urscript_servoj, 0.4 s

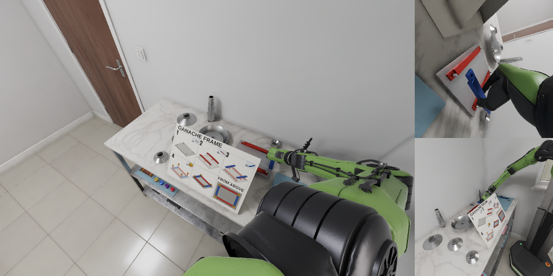R joints -37 62 67 10 20, 293 -644 77, 21 -54 -81, 92 40 -3, 7, tips 15 31 124, 16 61 125, 6 46 62, -10 43 56. Torso joints 912. Base. Head -38 48. Camera 112 -49 805, 53 -41 -74, -62 -79 0
servoj([-0.6383, 1.0801, 1.1731, 0.1744, 0.3509])
rq_move(237)
set_thumb([0.015, 0.031, 0.124])
set_index([0.016, 0.061, 0.125])
set_middle([0.006, 0.046, 0.062])
set_ring([-0.010, 0.043, 0.056])
set_torso([0.912])
set_base([0.000, 0.000, 0.0000])
set_head([-0.6627, 0.8394])

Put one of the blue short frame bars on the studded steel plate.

servoj([-0.5526, 0.9910, 1.1124, 0.1840, 0.2481])
rq_move(255)
set_thumb([0.017, 0.047, 0.119])
set_index([0.018, 0.045, 0.120])
set_ring([-0.010, 0.042, 0.056])
